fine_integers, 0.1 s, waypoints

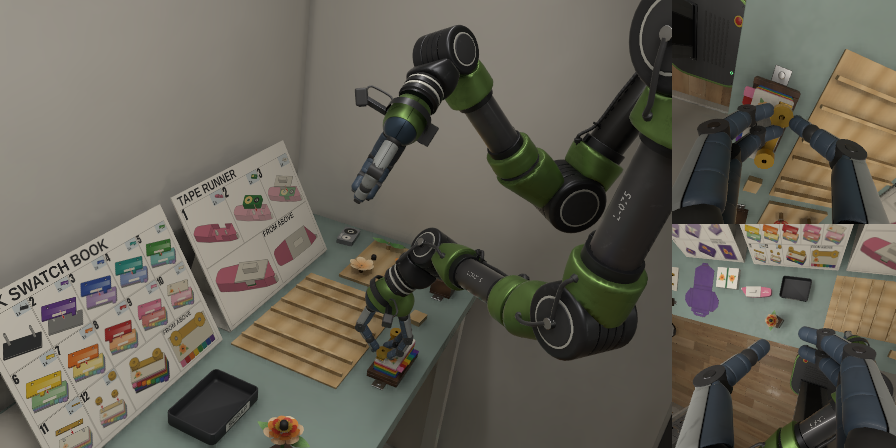R 459 160 1270, 31 31 -90, 29 -93 -22, 31, tips 0 -24 145, 12 24 147, -12 23 147. L 447 -2 880, 0 0 -100, 97 25 0, 10, tips 0 14 143, 12 -19 146, -12 -7 143. Base. Camera 117 996 1675, 37 -81 -46, -89 -46 9
45927,15951,127016,-27955,-3675,-5132,3081,0,-2425,14531,1151,2407,14662,-1152,2326,14656,44721,-215,88007,19225,24804,-56,1015,0,1412,14319,1152,-1885,14585,-1151,-740,14327,0,0,0

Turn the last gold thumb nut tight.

45940,15986,127008,-27966,-3677,-5129,3096,0,-2327,14460,1152,2396,14668,-1151,2261,14652,44696,-205,87954,22897,21390,25,0,0,-199,13617,1151,313,13685,-1151,-584,14319,2,-2,1
